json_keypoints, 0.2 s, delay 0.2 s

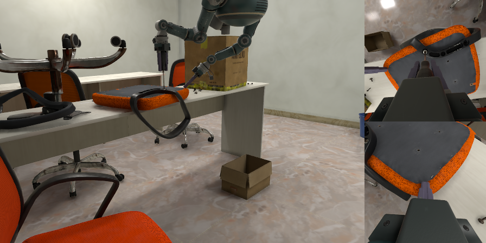R 305 131 832, 46 53 -71, 76 -65 0, 0. L 244 353 957, 0 -1 -100, 6 100 -1, 30. Camera -1031 1351 1075, 72 -64 -25, -67 -74 -1
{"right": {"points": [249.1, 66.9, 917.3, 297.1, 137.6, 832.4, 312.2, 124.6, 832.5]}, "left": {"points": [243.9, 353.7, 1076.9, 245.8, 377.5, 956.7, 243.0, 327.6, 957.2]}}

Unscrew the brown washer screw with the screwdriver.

{"right": {"points": [249.7, 68.2, 908.1, 296.7, 137.5, 821.6, 311.9, 124.5, 821.6]}, "left": {"points": [244.7, 355.8, 1084.0, 244.1, 366.2, 964.0, 245.0, 345.9, 964.0]}}
